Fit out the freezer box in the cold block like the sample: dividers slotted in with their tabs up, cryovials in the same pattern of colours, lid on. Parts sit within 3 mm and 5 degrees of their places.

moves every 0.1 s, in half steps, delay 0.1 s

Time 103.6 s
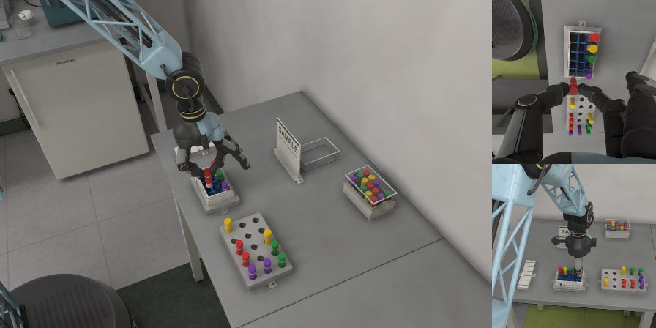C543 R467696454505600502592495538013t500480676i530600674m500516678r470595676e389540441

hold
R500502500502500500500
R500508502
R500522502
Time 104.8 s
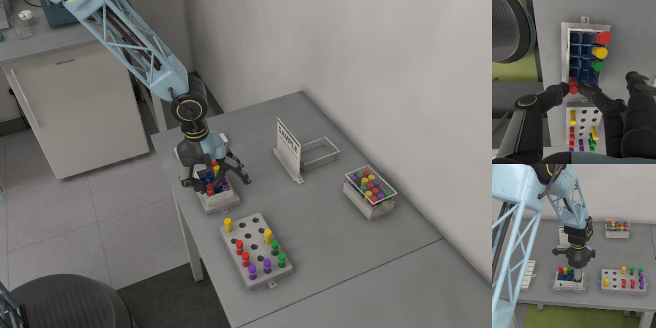C543 R467711454505600503592495538013t500480676i530600675m500516678r470595676e398548442

hold
Rt500504499m500494498
Rt500500501m500499500
Rt500499500m500501500
hold
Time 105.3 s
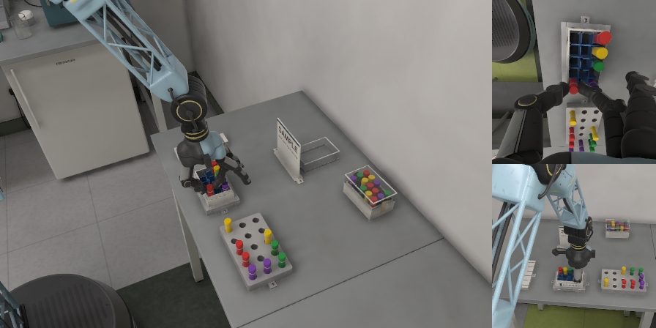C543 R467711454505600503592495538014t500479676i530600675m500517679r470595676e398548442

Rt500499499m500501499
hold
Rt500495500m500504500
Rm500504500
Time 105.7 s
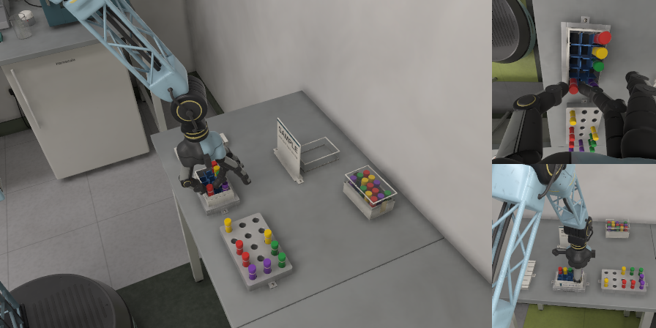C543 R467711454505600503592495538017t500478676i530600675m500518678r470595676e398548442

Rt500497500i500507496m500504500r500508496
Rt500500499i500514491r500516491
Rt500501500i500515490m500501500r500520488
Ri500514490r500518488
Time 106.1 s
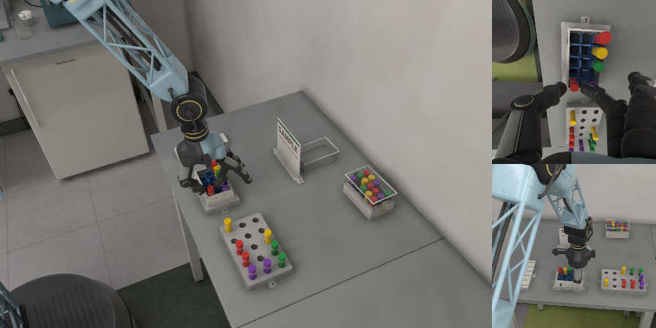C543 R467711454505600503592495538025t500475676i530606671m500523678r470602673e398548442

Ri500512491r500513490
Ri500509493r500509493
hold
Ri500502498
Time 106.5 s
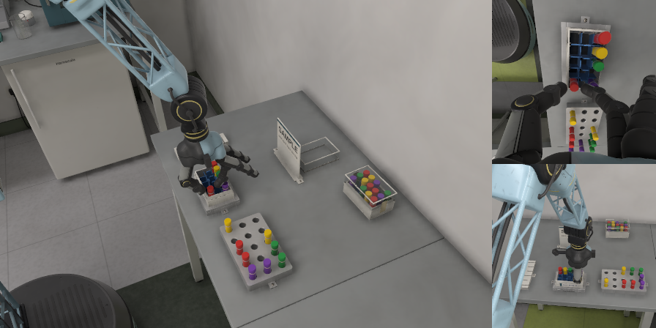C543 R467711454505600503592494538024t500475676i530622659m500523678r470621660e398548442

R500490500r500501499
R500470500i500501499
R503462492500494500500i500503497
R509470479500482500500
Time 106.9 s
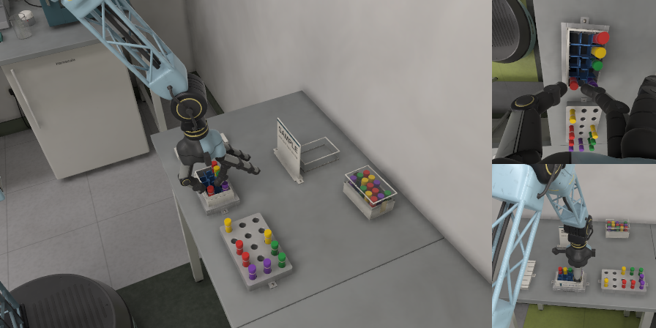C543 R467708454505600503592495538024t500475676i530622659m500523678r470624657e397546442

R516484466500472500500
R517494461500468500500
R517498459500466500500
R519500459500464500500
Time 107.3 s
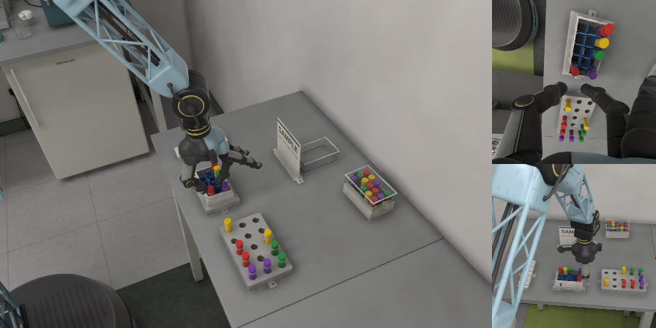C543 R470704448505600503584494553024t500475676i530622659m500523678r470625657e395545435

R521500459500464500500
R519500459500466500500
R519500459500466500500
R519500459500466500500
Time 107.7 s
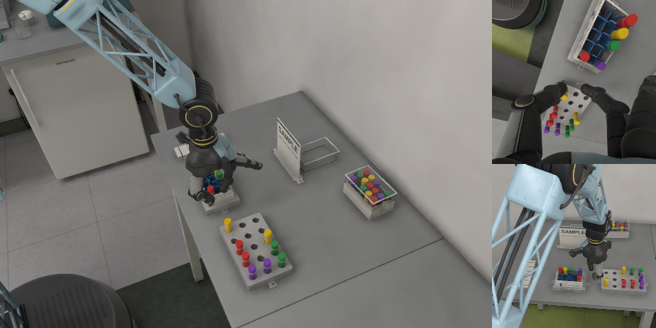C543 R474704440503600504568494573024t500475676i530622659m500523678r470625657e397547426

R519504457500466498500
R519510459500466498500
R516518466500472500500
R511526476498480500500
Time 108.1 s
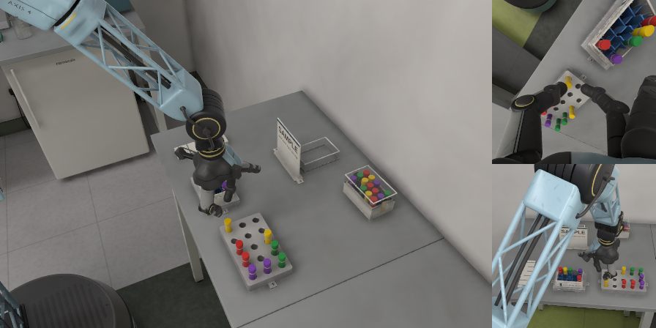C543 R478705430502600505545494589024t500475676i530622659m500523678r470625657e400552415

R505526489498490500500
R502514498500496500500
hold
hold
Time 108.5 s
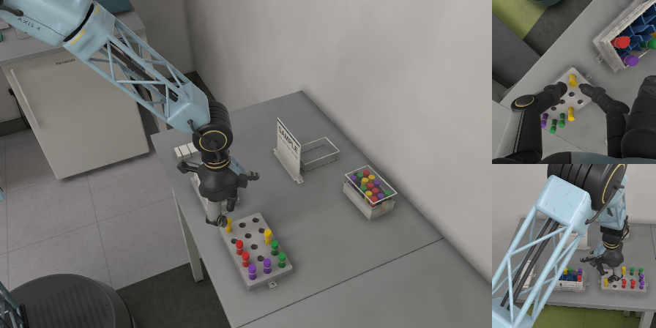C543 R479709428502600505538495592024t500475676i530622659m500523678r470625657e402554413

hold
R500512500
R500526498
R500532498
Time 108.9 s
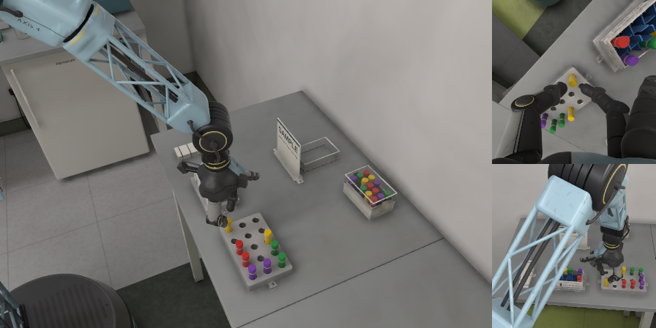C543 R479710428502600505538495592024t500475676i530622659m500523678r470625657e402555413

R500528500
R498516500
hold
hold
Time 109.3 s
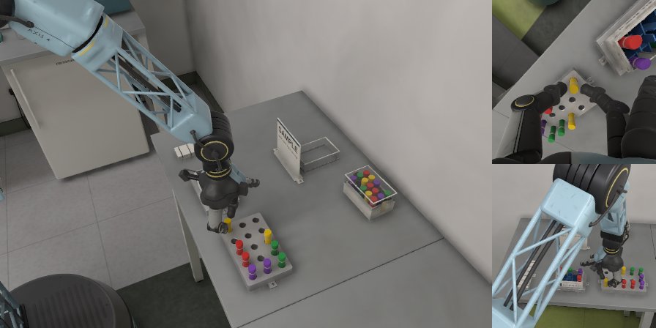C543 R479715428502600505538495592024t500475676i530622659m500523678r470625657e405558413

Rt500502500i500502498m500498500
R500500500t500505500m500495500
Rt500505500m500495500
Rt500505500m500495500
Rt500505500m500495500
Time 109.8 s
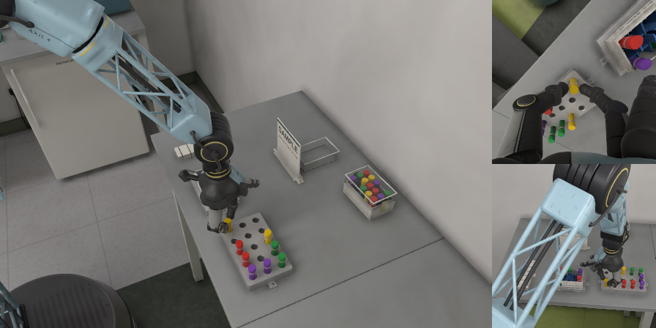C543 R479715427502600505538495592017t500479676i530621660m500519678r470625657e405558413

Rt500502499m500497499
Rt500504498i500501499m500492497r500496503
Rt500507497i500497503m500488495r500493506
R500498500i500493506m500488495r500493506
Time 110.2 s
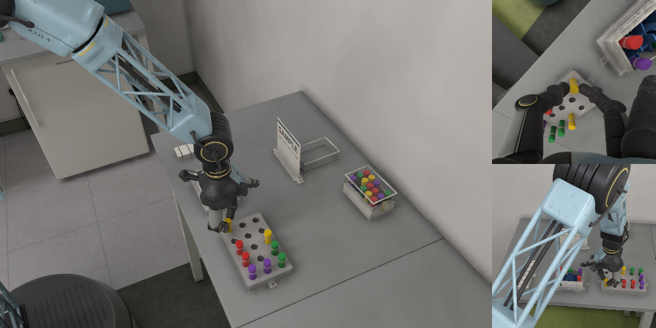C543 R479715427502600505538495592014t500480676i530621660m500518679r470624658e405558413

R500486500t500508497i500492506m500488495r500492506
R500470500i500492506r500492506
R500448500i500493505r500492506
R498430502500502500500i500494504r500492505
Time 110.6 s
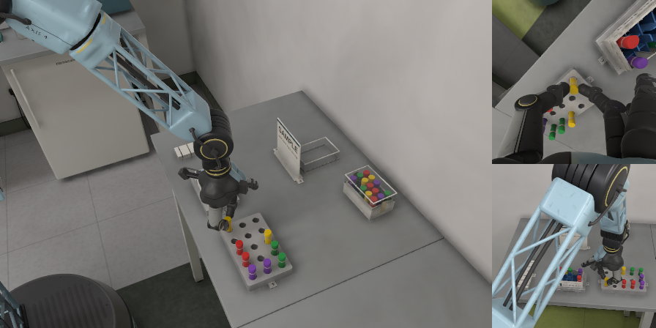C543 R479713427502600505538495592013t500481676i530613667m500517678r470614665e404556413

R494420513500508500500r500492505
R489420524500516500500i500497502r500492505
R485444538500526500500i500497502r500492505
R480472545500534500500
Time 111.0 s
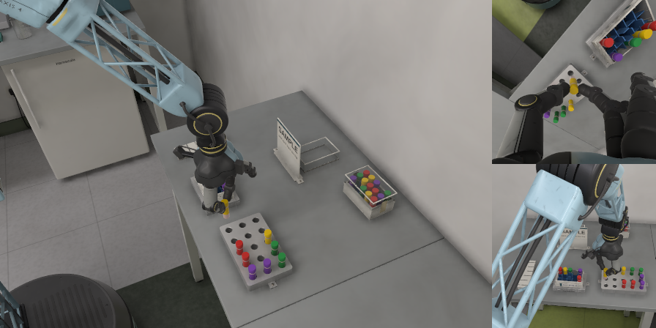C543 R478697430503600505544494590013t500481676i530607671m500517678r470605672e395547416

R478492551500536502500
R476498550500534502500
R476500550500534500500e489488538
R476500550500536500500
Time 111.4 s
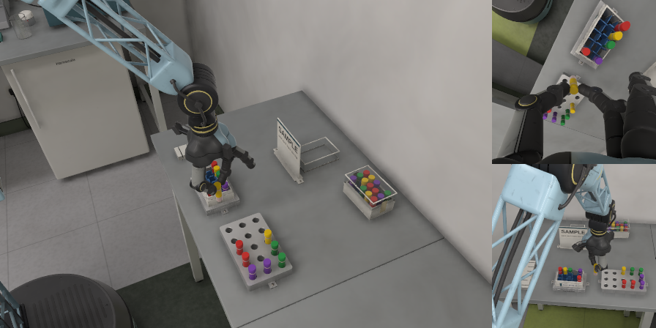C543 R474694440503600504565495576013t500481676i530605672m500517678r470599675e391542425

R476500550500536500500
R477500551500534500500
R477502551500534500500
R478504547500534502500
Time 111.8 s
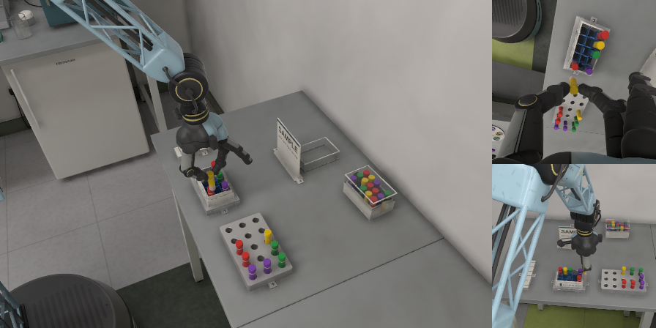C543 R469694450505600503582494557013t500481676i530605672m500517678r470599675e389540434

R483512539500528502500
R490514528500518500500
R494510513500508500500
hold
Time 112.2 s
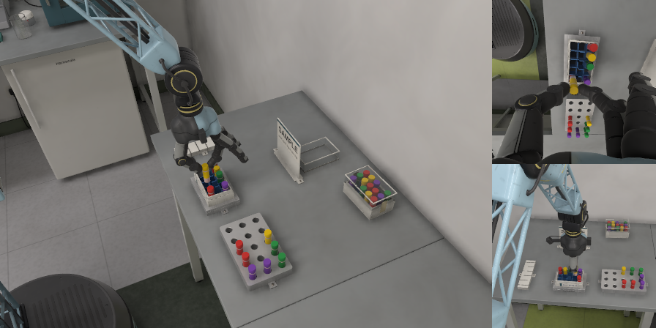C543 R465696458505600502592495539013t500481676i530605672m500517678r470599675e388539442

hold
R500500498500500500500
R500504500
R500520500
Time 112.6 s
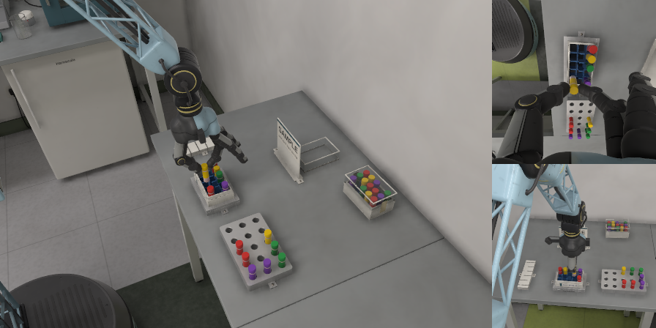C543 R465696459505600502592495538013t500481676i530605672m500517678r470599675e388540442

R500538500
R500554500
R500560500
R500556500
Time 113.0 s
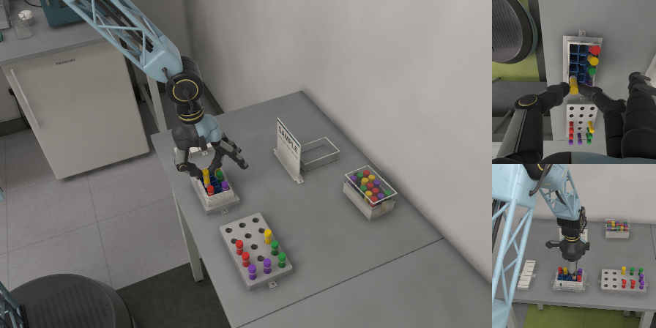C543 R465703459504600502592495538013t500481676i530605672m500517678r470599675e393543443

R500544500
R500524500
R498508500
hold
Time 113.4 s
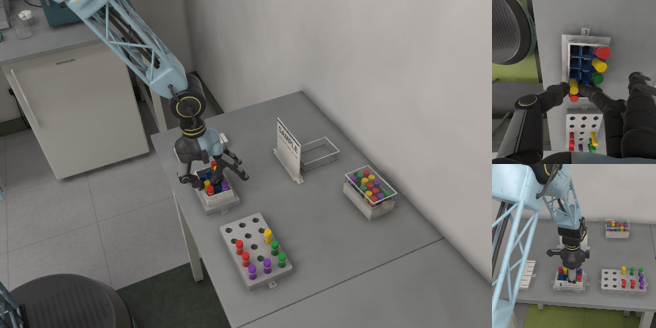C543 R465712459504600502592495538013t500481676i530605672m500517678r470599675e399548444

R500498500502502500500
hold
R500500500500500500500
hold
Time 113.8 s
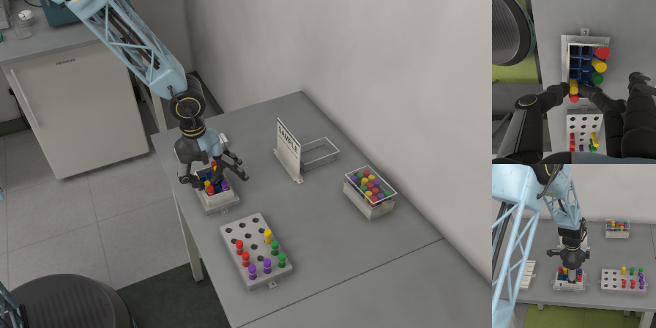C543 R465712459505600503593495537013t500481676i530605672m500517678r470599675e399548443

hold
Rt500506498m500491497
Rt500502499m500497499
Rt500499500m500501500
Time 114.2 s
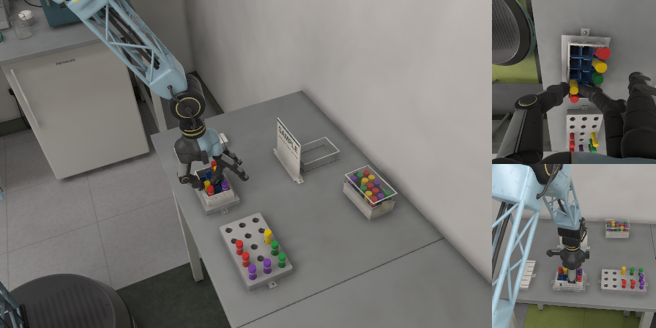C543 R465713459505600502592495538013t500481676i530605672m500517678r470599675e399548444

hold
Rt500499500
Rt500499500m500501500
Rt500497500m500503500
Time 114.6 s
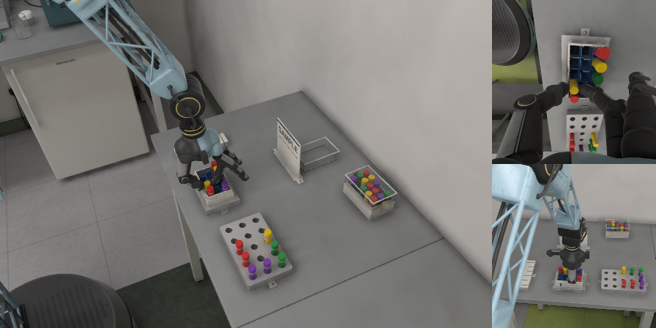C543 R465712459505600502592495538016t500479676i530605672m500519678r470599675e399548444

Rt500496500m500504500
Rt500497500i500505497m500503500r500506497
Ri500510493m500501500r500514491
Rr500518488
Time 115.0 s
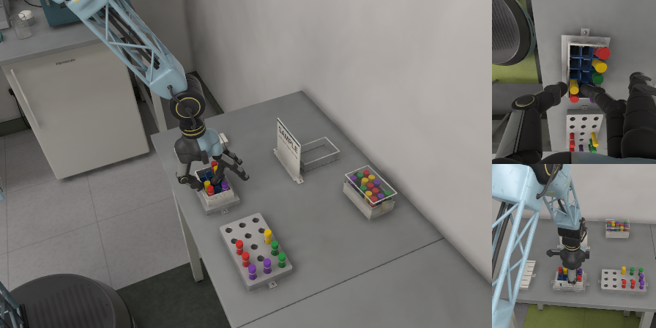C543 R465712459505600502592495538023t500476676i530607671m500522678r470602674e399548444

Ri500512490r500516488
Ri500512490r500513490
Ri500512490
Ri500508493r500505496
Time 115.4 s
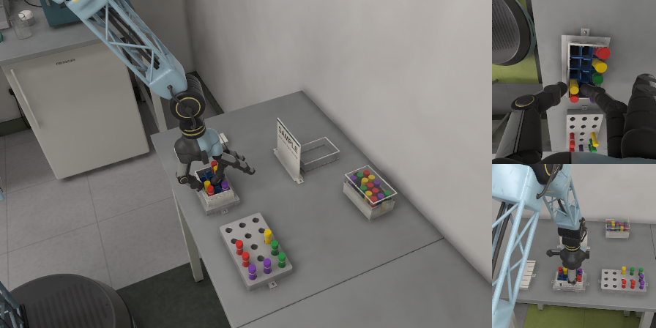C543 R465712459505600502592495538023t500476676i530616664m500522678r470622660e399548444

R500496500i500507494
R500480500i500503497
R501464496i500504497
R511460478500492500500i500505496
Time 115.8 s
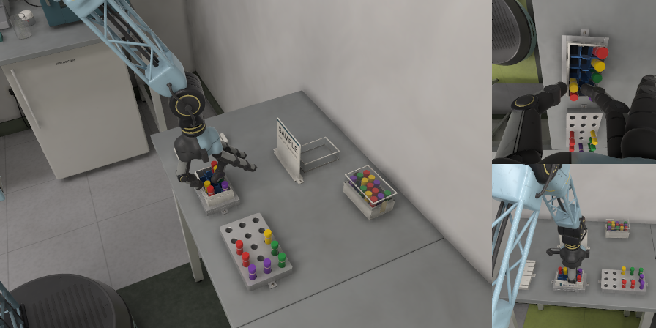C543 R465710459505600502592495538023t500476676i530619662m500522678r470624657e398547444

R525470456500484500500i500505496
R541484432500476500500i500504496
R550494419500472500500
R553500410500470500500i500502498
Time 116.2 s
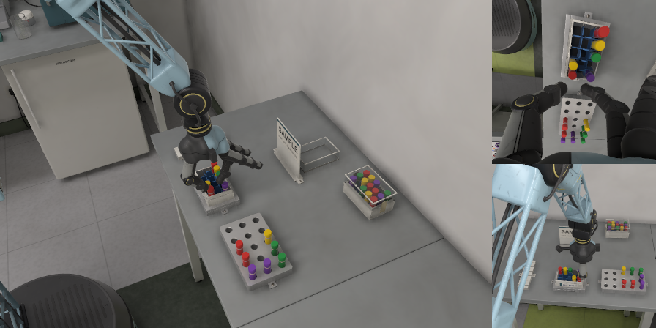C543 R471704449505600503587495550023t500476676i530622659m500522678r470624657e396545436

R554502408500468500500i500503497
R554500408500468500500
R553500408500468500500i500505496
R553500410500468498500
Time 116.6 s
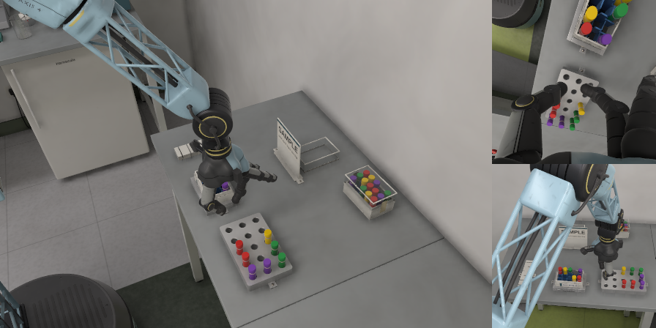C543 R482704430503600504573495568023t500476676i530621660m500522678r470624657e401551421

R553502410500468498500i500504497
R553500410500468498500i500501499
R553500410500470500500
R551504413500470500500
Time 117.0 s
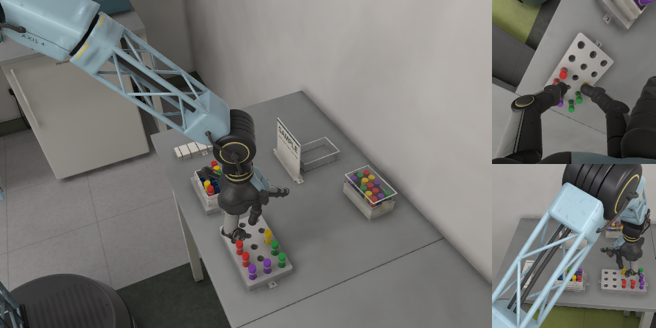C543 R495704408502600505552495585023t500476676i530624658m500522678r470624657e405561404

R548510421500472498500
R533520443500480498500i500502498
R518524469498490498500
R507518491
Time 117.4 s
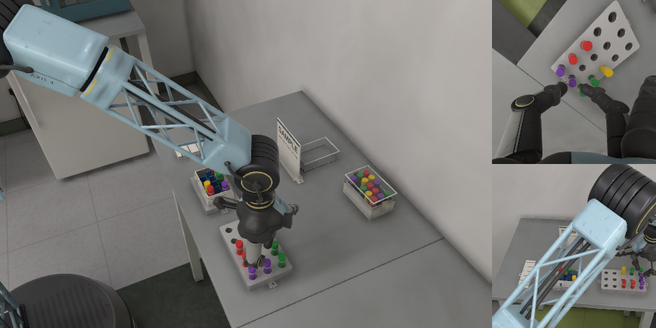C543 R502707396502600506539494592023t500476676i530623659m500522678r470624657e408568396

hold
hold
hold
hold
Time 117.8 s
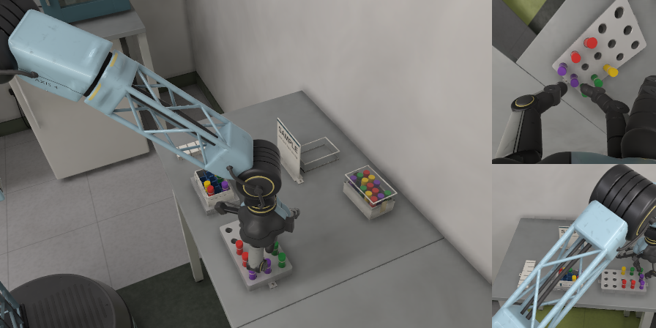C543 R502709396502600505539495592023t500476676i530623659m500522678r470624657e409570396

hold
R500506502
R503512504
R503520504502498500500
R500524502
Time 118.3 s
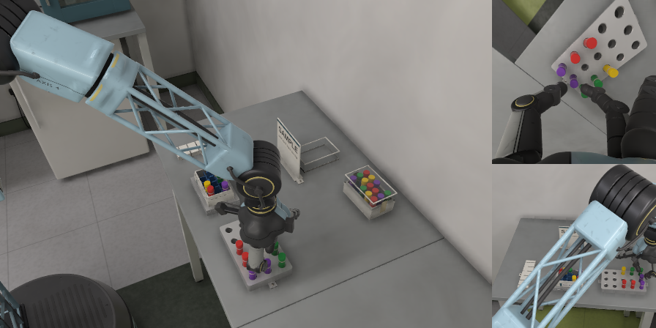C543 R502710396502600505539495592023t500476676i530623659m500522678r470624657e410571396

R500524498500500500500
R500520500
R500512502
R498504500
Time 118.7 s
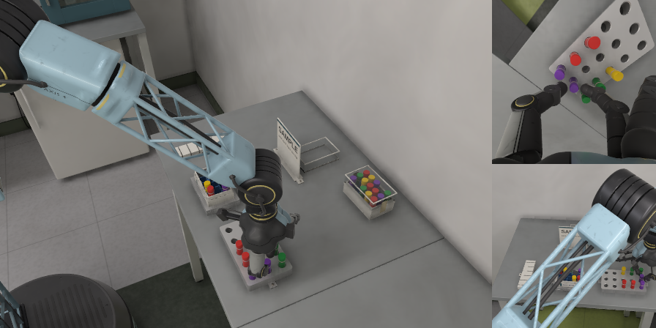C543 R503715396502600505538495592023t500476676i530623659m500522678r470624657e412574395

hold
Rt500504500i500502498m500496500
Rt500505500m500494500
Rt500505500
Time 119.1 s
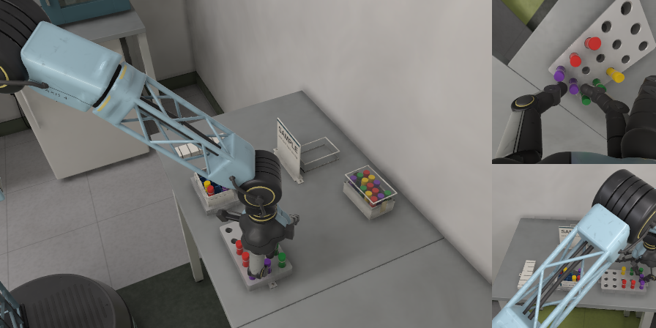C543 R502715396502600505538495592022t500476676i530623659m500522678r470624657e412574395

Rt500505500m500494500
Rt500501500m500497499
Rt500504498i500501499m500493497r500498501
Rt500506497i500496503m500489495r500494505
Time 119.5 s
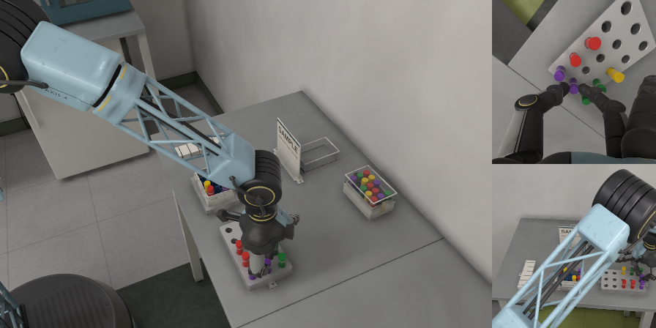C543 R503715396502600505538495592015t500480676i530622660m500518679r470624657e412574395

Rt500507497i500492506r500493506
R500492500t500508497i500492506m500489496r500492506
R500480500i500495503r500492506
R500458500i500499501r500492506
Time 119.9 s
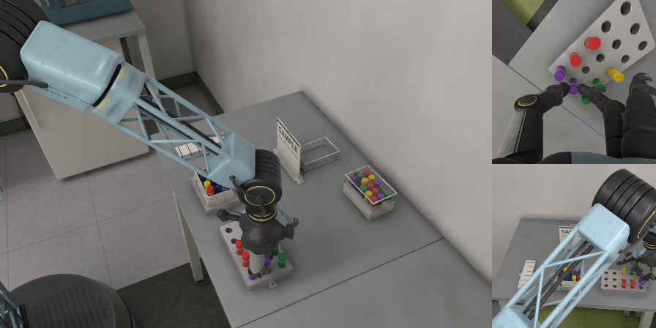C543 R503714396502600505538495592013t500480676i530609669m500516678r470615665e412574395

R500434500i500501499m500488496r500492505
R495416511500504500500i500502498r500492505
R484412528500510500500r500492505
R469432555500516500500i500503498r500492504
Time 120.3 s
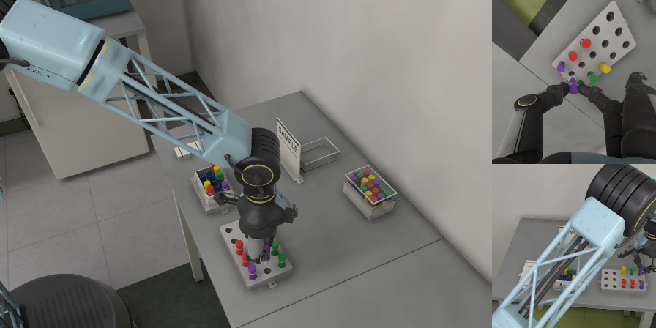C543 R502700398503600505540494591013t500480676i530604673m500516678r470606671e407567397

R454464577500524500500e468444545
R446490592500530502500
R444498596500532502500r500495502
R444500596500532502500
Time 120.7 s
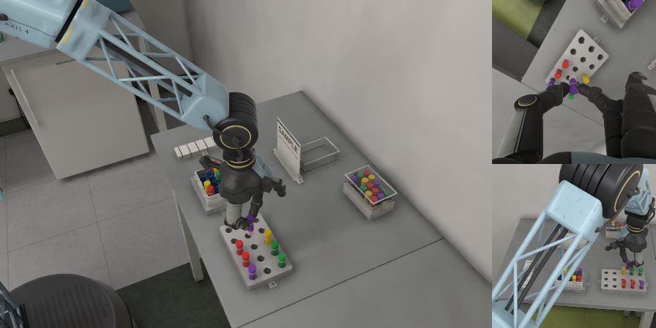C543 R492694414504600504556495583013t500480676i530604673m500516678r470599674e400554406

R442500596502532500500
R444500596502532500500
R444498596500532502500
R444498596500530502500
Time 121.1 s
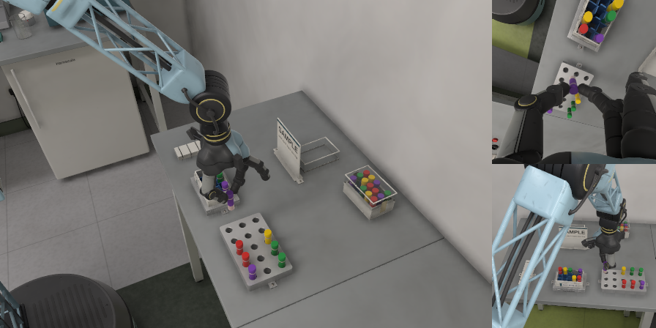C543 R480694434505600504574494567013t500480676i530604673m500516678r470595676e395546420

R442498596500530502500
R444500592500532502500
R446502594500530500500
R454508579500526500500
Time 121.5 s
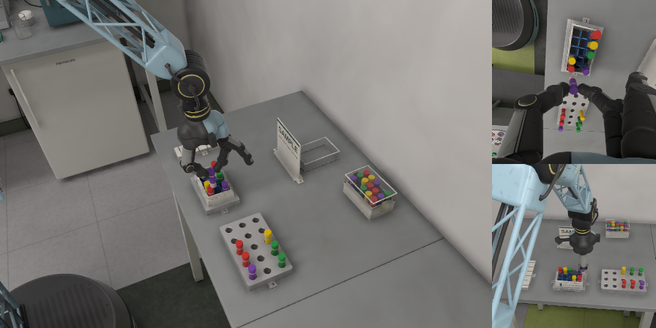C543 R469694454505600502588495548013t500480676i530604673m500516678r470595676e390540434

R467512555500518502500
R484514528502510502500
R493510511
hold
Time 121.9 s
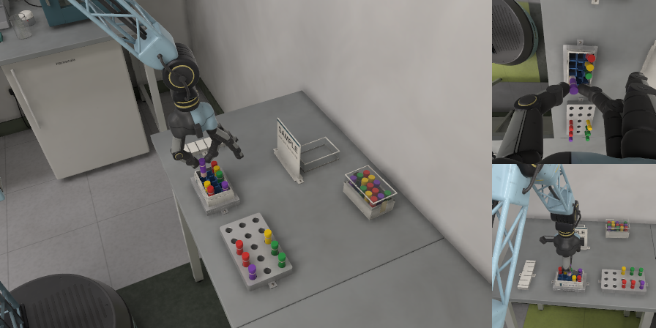C543 R463696464505600502593495537013t500480676i530604673m500516678r470595676e387539444

hold
hold
hold
R500502500
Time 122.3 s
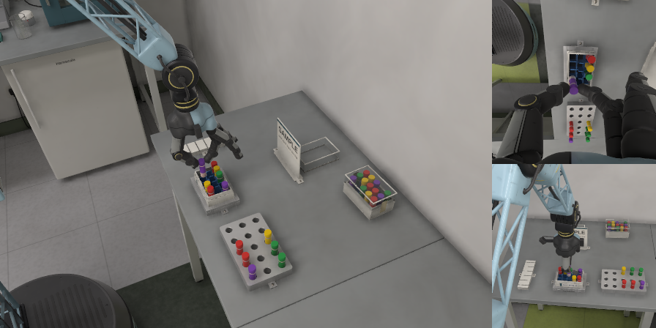C543 R463696464505600502592495538013t500480676i530605673m500516678r470595676e388539443

R502508502
R502522502
R500536500
R498548500500500498500
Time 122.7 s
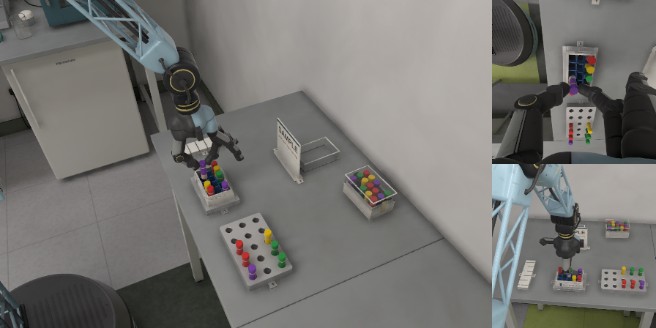C543 R463699464505600502592495538013t500480676i530605672m500516678r470595676e389540444

R500550500
R500544500
R500534500
R498520500
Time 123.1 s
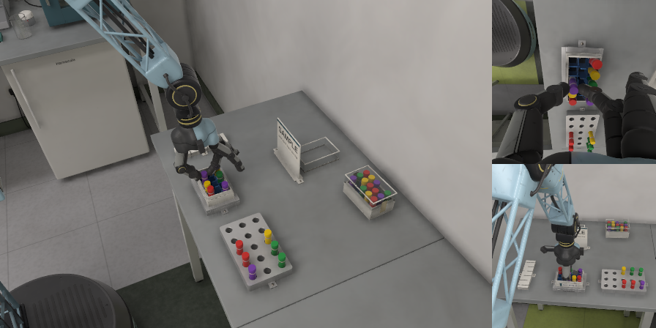C543 R463709464505600502592494538013t500480676i530605672m500516678r470595676e395545445

R500506500
hold
hold
Rt500504499i500502499m500494498
Rt500499500i500501500m500499500
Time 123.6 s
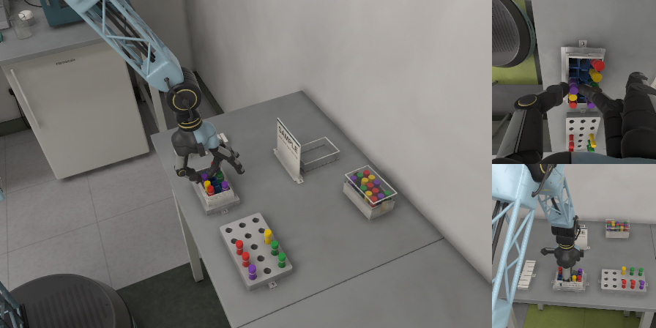C543 R463711464506600502592494538013t500480676i530605672m500516678r470595676e397546446

Rm500501500
Rt500499500
Rt500499500m500501500
Ri500502499m500501500r500502499
Rt500496500m500504500
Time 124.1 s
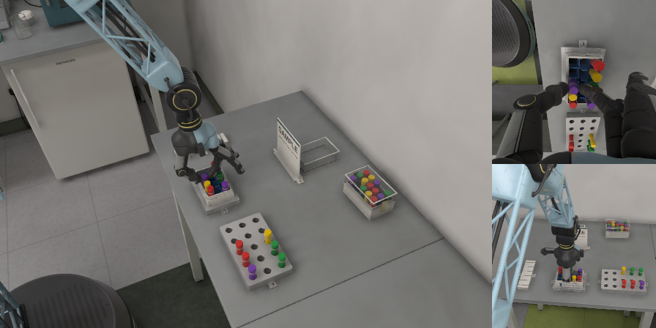C543 R463711464506600502592494538016t500478676i530604673m500518679r470595676e397546446

hold
Rt500498500i500508495r500511494
Ri500513491r500519489
Ri500512491r500520488
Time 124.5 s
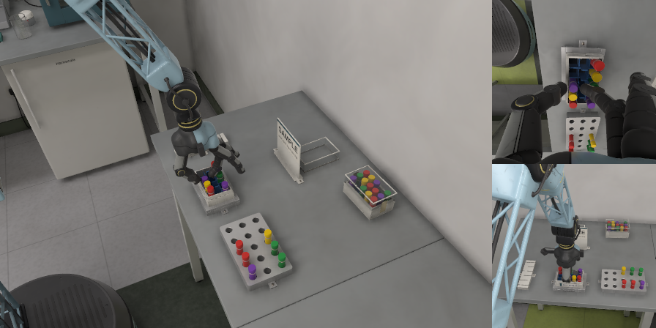C543 R463711464506600502592494538023t500475676i530608671m500522679r470599674e397546446

Ri500510492r500516489
Ri500508493r500510492
Rr500507495
hold
